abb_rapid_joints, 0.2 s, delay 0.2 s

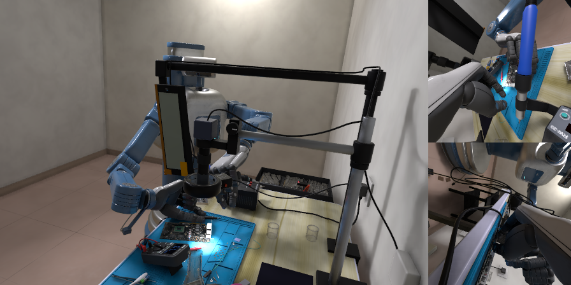R joints 52 45 -19 54 118 -108 -156, 808 -453 18, 57 73 -39, -78 62 2, 4, tips 21 48 176, 22 84 178, 9 62 106, -14 57 94, -30 55 85. L joints 92 -16 -84 40 91 -45 -38, 881 -393 89, 42 -8 -90, -8 99 -13, 0, tips 21 -49 177, 30 -77 178, 8 -57 91, -14 -53 84, -30 -53 77. Torso joints 100. Camera 1542 -958 539, -77 57 -27, 58 81 7
T_ROB_R: MoveAbsJ [51.8,44.7,-18.7,54.0,118.4,-107.8,-156.3], vmax, fine, tool0;
T_ROB_R: g_MoveTo 3.8;
T_ROB_R: Set_thumb [21.4,48.1,176.5];
T_ROB_R: Set_index [22.2,84.0,178.1];
T_ROB_R: Set_middle [8.9,62.3,105.6];
T_ROB_R: Set_ring [-13.9,57.0,93.9];
T_ROB_R: Set_little [-30.3,55.3,84.7];
T_ROB_L: MoveAbsJ [92.3,-15.7,-83.6,40.2,91.0,-45.4,-37.8], vmax, fine, tool0;
T_ROB_L: g_MoveTo 0.0;
T_ROB_L: Set_thumb [21.3,-48.6,176.9];
T_ROB_L: Set_index [29.9,-77.2,178.3];
T_ROB_L: Set_middle [7.7,-57.4,90.9];
T_ROB_L: Set_ring [-13.8,-53.1,83.6];
T_ROB_L: Set_little [-30.3,-53.2,77.5];
Set_torso [100.4];

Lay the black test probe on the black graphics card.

T_ROB_R: MoveAbsJ [52.7,44.3,-19.2,52.3,117.6,-108.3,-157.1], vmax, fine, tool0;
T_ROB_R: g_MoveTo 0.0;
T_ROB_R: Set_thumb [21.4,53.1,176.5];
T_ROB_R: Set_index [22.1,83.5,178.3];
T_ROB_R: Set_middle [8.8,62.1,106.1];
T_ROB_R: Set_ring [-13.9,57.0,94.0];
T_ROB_R: Set_little [-29.5,55.1,84.9];
T_ROB_L: MoveAbsJ [92.3,-15.9,-83.5,40.0,91.1,-45.4,-38.0], vmax, fine, tool0;
T_ROB_L: Set_thumb [20.9,-48.7,177.1];
T_ROB_L: Set_index [29.3,-77.5,178.1];
T_ROB_L: Set_middle [7.7,-57.5,90.9];
T_ROB_L: Set_ring [-14.0,-53.1,83.7];
T_ROB_L: Set_little [-29.7,-53.3,77.3];
